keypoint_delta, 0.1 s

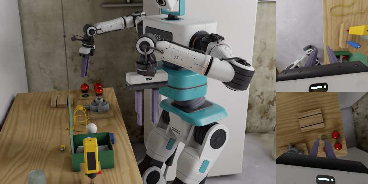R -317 597 2010, -18 98 2, 21 2 98, 24. L 24 497 1127, 0 100 0, -96 0 -28, 40. Base. Camera 744, 0 33 94, 100 1 0

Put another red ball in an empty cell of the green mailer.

R492509554499500507506499505 L500499500499501501499501501 B500500500
